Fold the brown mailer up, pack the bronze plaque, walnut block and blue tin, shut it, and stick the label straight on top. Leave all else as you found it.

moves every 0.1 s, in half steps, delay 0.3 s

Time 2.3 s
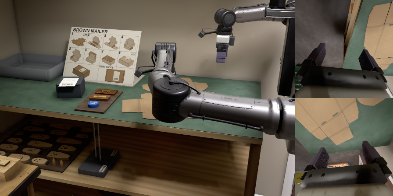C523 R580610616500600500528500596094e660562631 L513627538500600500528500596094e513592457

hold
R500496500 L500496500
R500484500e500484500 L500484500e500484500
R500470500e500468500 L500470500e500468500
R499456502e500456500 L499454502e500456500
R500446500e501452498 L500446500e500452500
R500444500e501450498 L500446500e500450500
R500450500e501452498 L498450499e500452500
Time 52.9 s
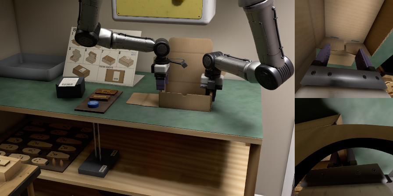C523 R567652598499600500597501477014e607595527 L513641613503600500477501403070e432577609

R499500496500500500497
R499500496500500500497
R499502496500500500497
R499502496499500502497
R499500496500500500510
R499500496500500500504
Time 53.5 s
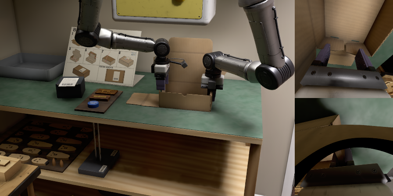C523 R568652598500600500597500477009e607595527 L513641613503600500477501403070e432577609

hold
hold
hold
hold
hold
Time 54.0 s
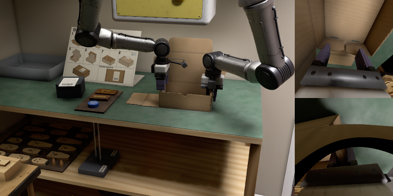C523 R568652598500600500597500477019e607595527 L513641613503600500477501403070e432577609

hold
R501506496
R499516496500502500500
R499522496
R497522497
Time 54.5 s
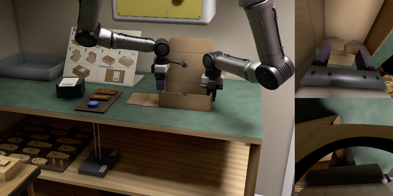C523 R568652598500600500597500477013e607595527 L513641613503600500477501403070e432577609

R501518498
R501520496
R501522496
hold
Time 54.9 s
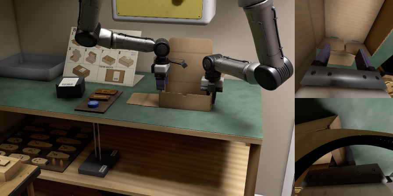C523 R567655598500600500597500476013e606596527 L513641613503600500477501403070e432577609

hold
hold
hold
L477486491498486501460
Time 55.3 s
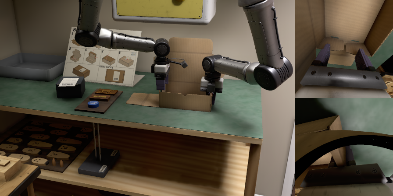C523 R567656598500600501597500476013e605596527 L513641613503600500477501403070e432577609

L457452496498472501460
L448448506500454500460
L451470513500442500460
L450494508498436501460
